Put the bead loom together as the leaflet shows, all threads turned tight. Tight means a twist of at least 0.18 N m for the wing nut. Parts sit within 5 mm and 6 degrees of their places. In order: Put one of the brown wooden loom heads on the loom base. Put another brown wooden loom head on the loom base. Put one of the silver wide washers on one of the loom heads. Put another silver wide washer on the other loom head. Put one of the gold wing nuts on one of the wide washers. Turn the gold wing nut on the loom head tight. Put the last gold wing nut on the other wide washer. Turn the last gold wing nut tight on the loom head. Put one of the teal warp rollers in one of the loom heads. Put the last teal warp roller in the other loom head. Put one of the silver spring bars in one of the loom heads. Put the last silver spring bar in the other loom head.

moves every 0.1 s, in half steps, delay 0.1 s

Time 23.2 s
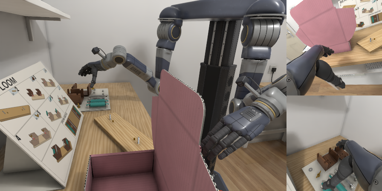C520 R423558467450586488443477579096t515477616i521617617m504618618r487619614l472615594e521568486 L550568347465593510582525552096t515512623i521394624m504394625r487393622l472396602e606570415

R421536541483558488500
R429538538483554490500
R448532530489540493500
R468522518492526497500
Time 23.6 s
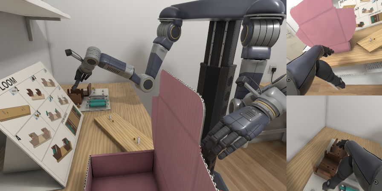C520 R405567476455589499482492598096t515476616i521618617m504619618r487619614l472615594e500559473 L550568347465593510582525552096t515512623i521394624m504394625r487393622l472396602e606570415

R487510511
R500502504500502500500
hold
hold
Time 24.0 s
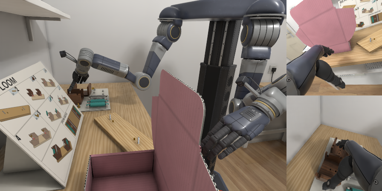C520 R403569477456590500488494599096t515476616i521618617m504619618r487619614l472615594e498557472 L550568347465593510582525552096t515512623i521394624m504394625r487393622l472396602e606570415

hold
hold
R502496500 L502498500
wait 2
R502500500i500498501m500499501l500499501
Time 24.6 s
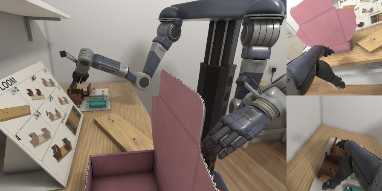C520 R403568477456590500487494599096t515476616i521618617m504619618r487619614l472615594e498557472 L550567347465593510582525552096t515512623i521394624m504394625r487393622l472396602e606570415

R502504500t500503502m500499500r500497502l500498502
R502512500t500505503i500495502m500498501
R504522500t500500501i500498501m500498501
R504530498t500502501m500499500
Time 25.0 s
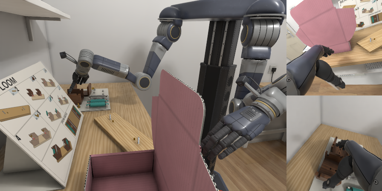C520 R403570477456590500487494599096t515479618i521614619m504617619r488616616l472613596e498558473 L550567347465593510582525552096t515512623i521394624m504394625r487393622l472396602e606570415

R502536498500502500500t500508503i500496502m500497501
R502538500t500500499i500501500m500499501
R502534502t500503501i500498501m500499501
R502528502t500496498i500502499m500501500
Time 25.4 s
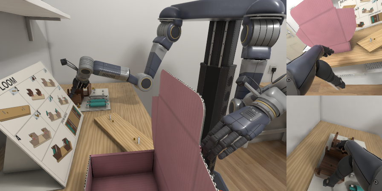C520 R403579477456590500488494599096t515482619i521613620m504615620r488616616l472613596e501560474 L550567347465593510582525552096t515512623i521394624m504394625r487393622l472396602e606570415

R504518500t502497499
R502508500t500497499i500502499
hold
hold
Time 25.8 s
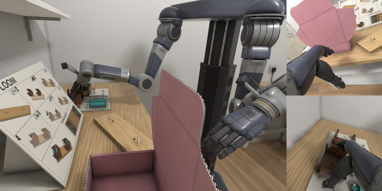C520 R404582477456590500488494599096t516479618i521614619m504616620r488616616l472613596e501560474 L550567347465593510582525552096t515512623i521394624m504394625r487393622l472396602e606570415

hold
Rt500504503i500496503m500495503r500496503l500495503
hold
Rt500506503i500494503m500495503r500495503l500496503
Rt500501500i500497501m500495503l500495504
Rm500495503r500499500
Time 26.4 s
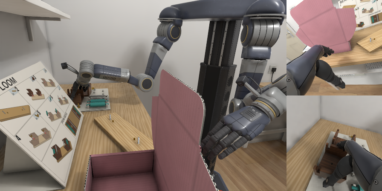C520 R404582477456590500488494599096t515481620i521612621m504611623r488612619l472608599e501560474 L550567347465593510582525552096t515512623i521394624m504394625r487393622l472396602e606570415

Rm500495501l500495503
Rm500494500r500501500l500497502
Rr500501500
Rm500494500
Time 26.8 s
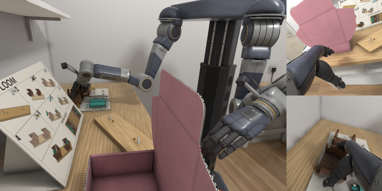C520 R403582477456590500488494599096t515482620i521610622m504603625r487612619l472602603e501560474 L550567347465593510582525552096t515512623i521394624m504394625r487393622l472396602e606570415

Rt500502500m500499500r500499500l500499501
Rt500512504i500495502m500497501r500497501
Rt500523505i500489503m500494501r500496501
Rt500529505i499485504m500490501
Rt500525504m500489501r500497501l500501499
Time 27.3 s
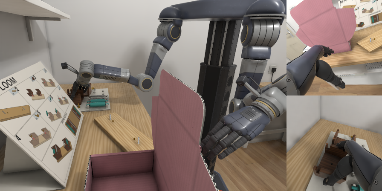C520 R404582477456590501488494599096t515489622i521608622m504602625r488610620l472601604e501560474 L550567347465593510582525552096t515512623i521394624m504394625r487393622l472396602e606570415

Ri499486504m500488501r500497501
hold
Rt498520503m500487500l500504498
hold
hold
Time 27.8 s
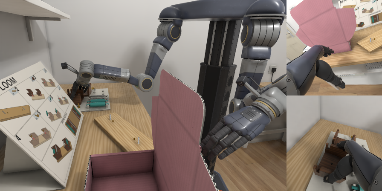C520 R404582477456590501488493599096t516491623i521608622m504602625r487610619l471606601e501560474 L550567347465593510582525552096t515512623i521394624m504394625r487393622l472396602e606570415

R502490502t497520502i500484504r501497501l501498501
R506480501498496500500
R518466488500482500500
R533460476500468500500t496518502m501485501r501495502l500501499
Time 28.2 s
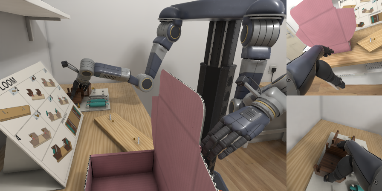C520 R404579476456590499485494599096t516493623i521609622m503604625r487611619l472604602e501560474 L550567347465593510582525552096t515512623i521394624m504394625r487393622l472396602e606570415

R554462464500454500500
R570470454500442500500
R579478447500436502500t495518502m502485501l500501499
R581482441500434502500
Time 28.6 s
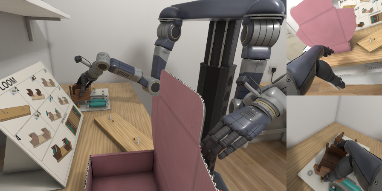C520 R417572467459590483450494586096t516492624i521610621m503604625r487612619l472605601e513566480 L550567347465593510582525552096t515512623i521394624m504394625r487393622l472396602e606570415

R582486437500436500500
R582488431498438498500t494517502
R581490427498442500500
R577492422500444500500
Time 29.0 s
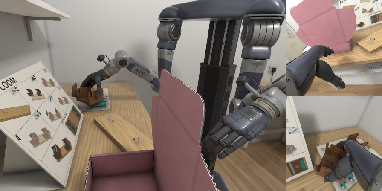C520 R438569449474590464413493548096t514491623i522609622m504604625r488612619l472606601e530570491 L550567347465593510582525552096t515512623i521394624m504394625r487393622l472396602e606570415

R576494420500446500500
R574494420498448500500
R572494420498452500500
R572494418500452500500t497517502i499483505r501493502
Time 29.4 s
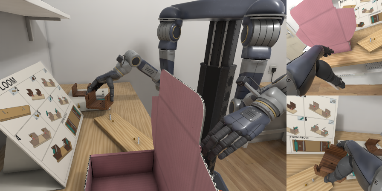C520 R455568431489590457401493511096t514491623i522609622m504604626r488612619l472606601e534570495 L550567347465593510582525552096t515512623i521394624m504394625r487393622l472396602e606570415

R570496416500454500500
R568498413500456500500
R568498413500456498500
R568498415498454498500
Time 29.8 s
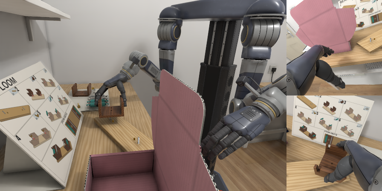C520 R471568412505590457403494476096t514491623i521609622m504604626r488610619l472606601e531570493 L550567347465593510582525552096t515512623i521394624m504394625r487393622l472396602e606570415

R566502415498454500500
R564502419498456500500
R551502440500466500500t497516502i499481505r500495502
R533502462500476500500
